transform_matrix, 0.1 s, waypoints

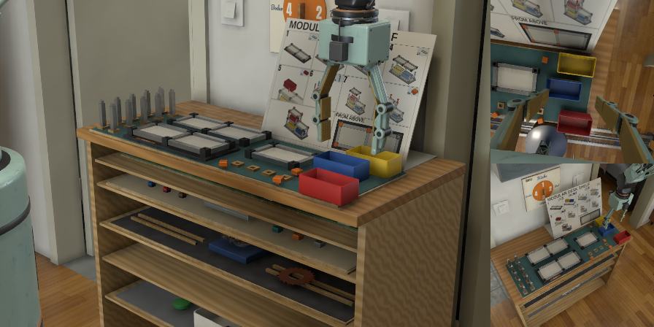R 800 -188 100, 0 0 -100, 1 -100 0, 121. Camera -450 -1080 558, 69 65 -32, 69 -73 -1
matrix: 1.000 0.011 0.001 0.800 0.011 -1.000 0.002 -0.188 0.001 -0.002 -1.000 0.100; gripper: 0.121

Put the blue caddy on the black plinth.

matrix: 1.000 0.000 0.000 0.809 0.000 -1.000 0.000 -0.162 0.000 0.000 -1.000 0.081
